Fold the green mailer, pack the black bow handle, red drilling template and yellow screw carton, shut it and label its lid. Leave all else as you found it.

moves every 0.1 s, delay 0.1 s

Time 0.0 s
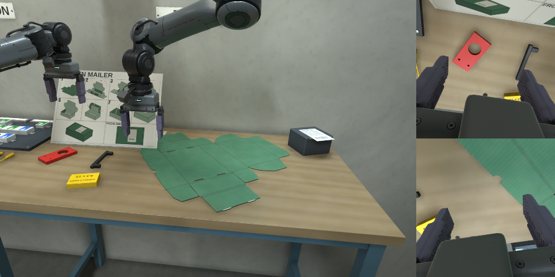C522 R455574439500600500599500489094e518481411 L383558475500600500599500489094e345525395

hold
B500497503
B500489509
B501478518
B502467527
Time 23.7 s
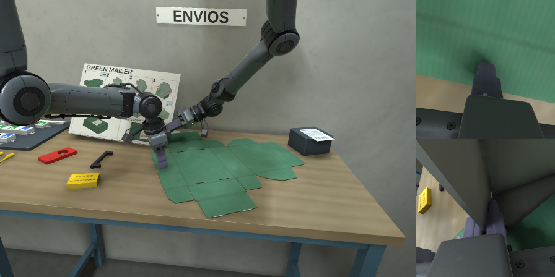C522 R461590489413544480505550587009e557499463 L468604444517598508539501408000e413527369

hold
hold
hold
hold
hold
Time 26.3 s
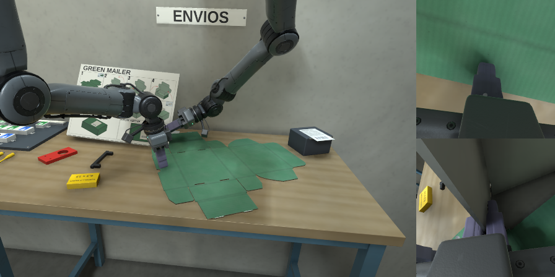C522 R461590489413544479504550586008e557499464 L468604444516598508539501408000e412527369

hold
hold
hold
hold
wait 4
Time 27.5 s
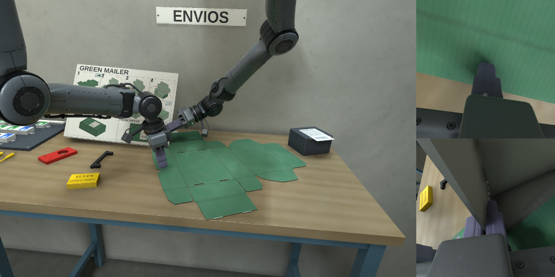C522 R461590489413544478504550586007e556499464 L468603444516598508539501408000e412527369

hold
hold
hold
hold
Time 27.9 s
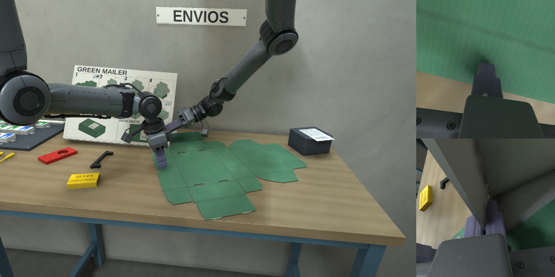C522 R461590489413544478503550587007e556499464 L468604444516598507539501408000e413527369

hold
hold
hold
hold
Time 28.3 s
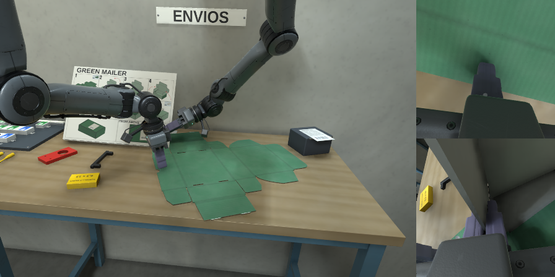C522 R461590489413544478503550587007e556499464 L467604444516598507539501408000e413527369

hold
hold
hold
hold
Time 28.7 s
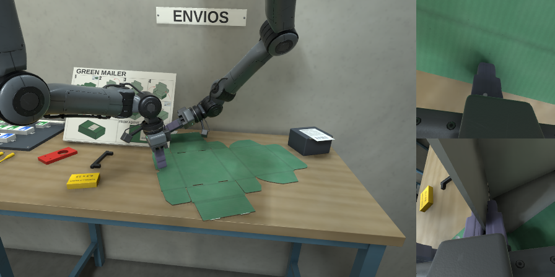C522 R461590489413544478503550586007e556499464 L467603444516599507539501408000e413527369

hold
hold
hold
hold
hold
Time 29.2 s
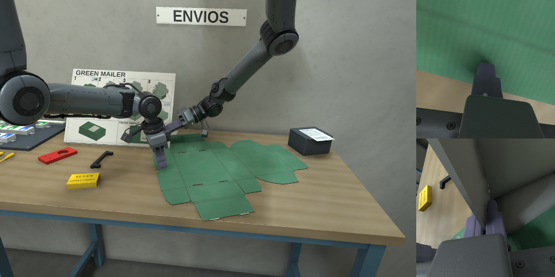C522 R461590489413544478504550587007e556499464 L467604444516598508539501408000e412527369

hold
hold
hold
hold
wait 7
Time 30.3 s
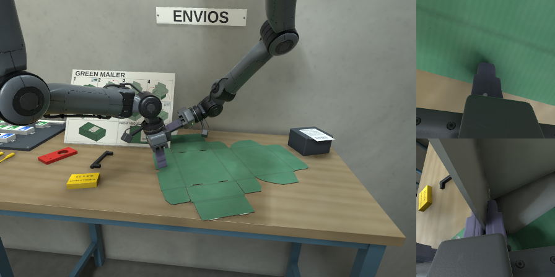C522 R461590489413544478504550587007e556499464 L467603444516598508539501408000e412527369

hold
hold
hold
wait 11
R501497505 L501510496
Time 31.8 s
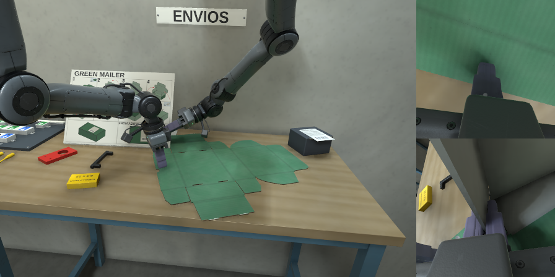C522 R461590489413544478503549587007e556499464 L467604444516598508539501408000e412527369

R500497510 L501511496
R499497513500497501500
R499496514501496500500
R499497513501495500500
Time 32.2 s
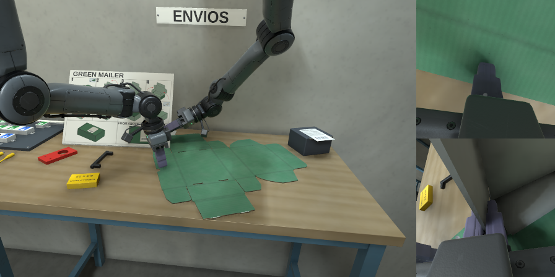C522 R460591490413543476501550586007e554499465 L468603445516598509539502408000e412527370

R501497511501493501500
R502496510501493500500
R502496509500495500500
R503497509501497500500
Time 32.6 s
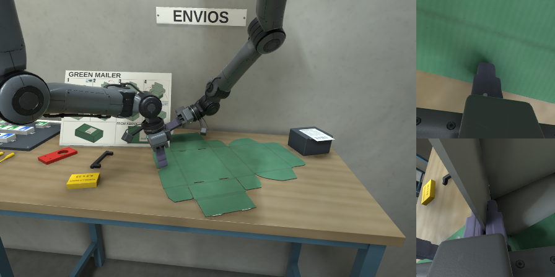C522 R460591491415543469494550586007e547498467 L468603446516598510539502408000e412527370

R503497508501498500500
hold
R502497508
hold
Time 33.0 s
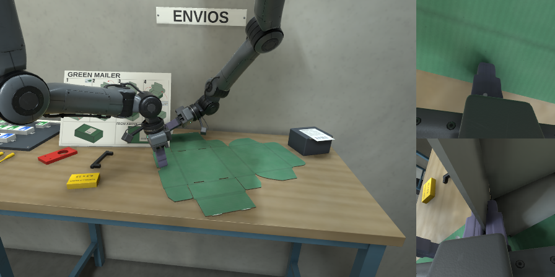C522 R460591491416543468493550586007e546498468 L468603446516598510539502408000e412527370

hold
R502497508501502501500
R502497509501506501500
R502496509500508501500
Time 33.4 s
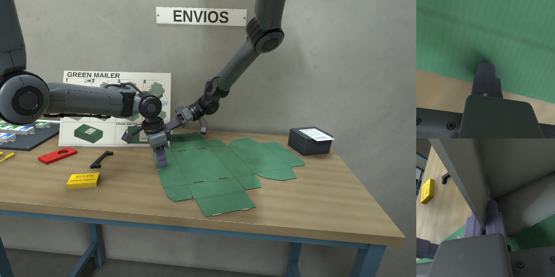C522 R460591492416544470495550586007e546498468 L468603446516598510539503408000e412527370

R502496509500509501500
R502497509501510501500
R501497509501511501500
R501497508501511501500
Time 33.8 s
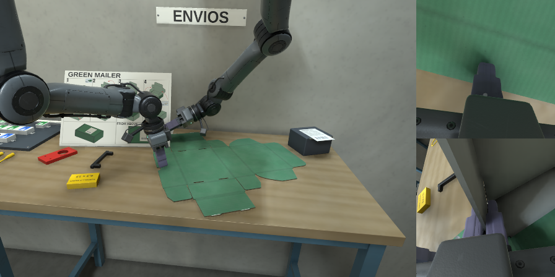C522 R460591492413544478503550587008e552499465 L468603446516598509539502408000e412527370

R501497508500510500500
R500497509500509500500
hold
hold
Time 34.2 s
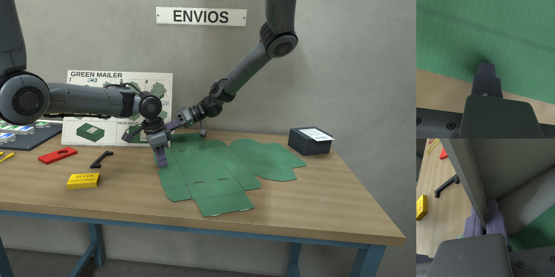C522 R460591493411544484509550586008e556500463 L468603446516598509539502408000e412527370

hold
R500497509
R500497509501504500500
R500497509501501500500
R500497509500498500500
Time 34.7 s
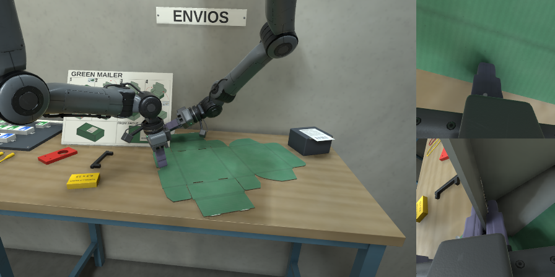C522 R460590493411543485509550586008e556501462 L467603446516598509539502408000e412527370

R501497509500495499500
R501498509501494498500
R501498509501494498500
R501498509501493498500
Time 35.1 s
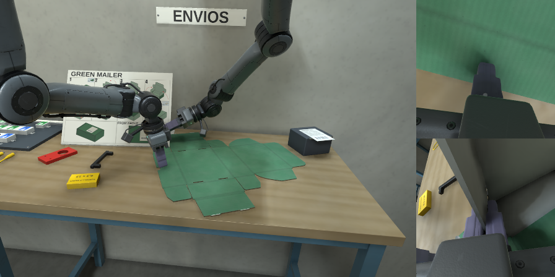C522 R459590492412542477502550586007e551500465 L467603446516598510539503408000e412527370

R502498508501492498500
R502497508501492499500
R503497508
R503497508500497499500
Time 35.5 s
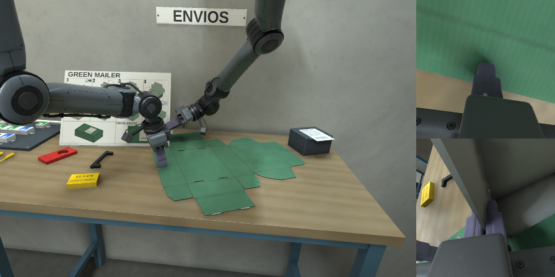C522 R459590493415543469494550586007e545498468 L468603446516598510539503408000e412527370

hold
hold
hold
R502497507
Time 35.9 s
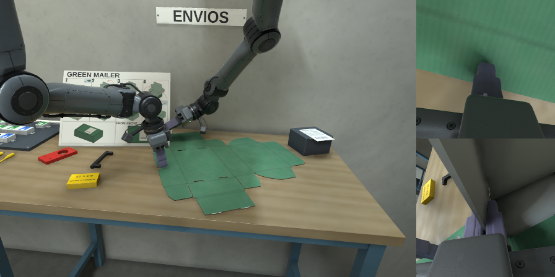C522 R459590493416543468493550586007e544498468 L468603446516598510539503408000e412527370

hold
hold
hold
hold
hold
